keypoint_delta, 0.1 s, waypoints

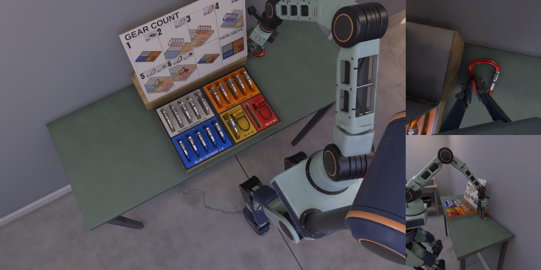R 193 1119 745, -17 98 11, 57 0 82, 9. Base. Camera 1143, 0 95 32, 100 0 0

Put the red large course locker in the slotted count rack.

R510494482505499508494499493 B500500500
